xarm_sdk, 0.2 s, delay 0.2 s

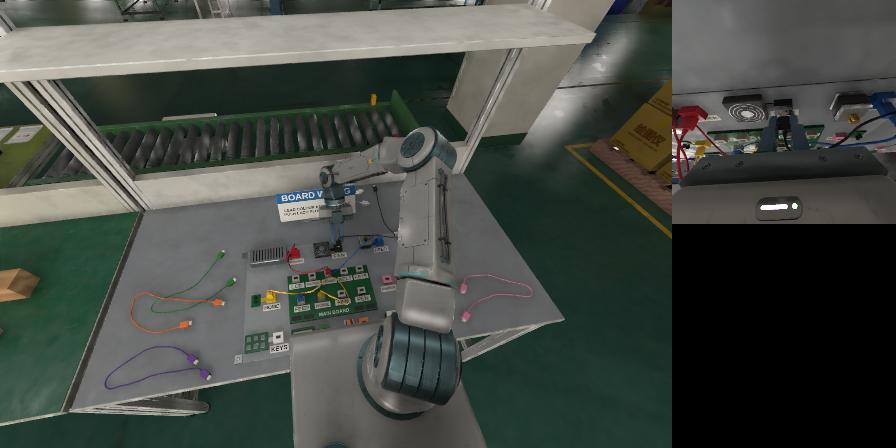R 502 51 49, -54 1 -84, 1 -100 -2, 16. Base. Camera -2 138 802, 60 -10 -79, -16 -99 0
arm.set_servo_cartesian([501.7, 51.2, 49.2, -178.9, 32.4, 0.9])
arm.set_gripper_position(127)
base.move(0.0, 0.0, 0.0)

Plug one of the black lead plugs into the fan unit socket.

arm.set_servo_cartesian([501.9, 51.4, 39.8, -178.9, 32.4, 0.9])
arm.set_gripper_position(4)
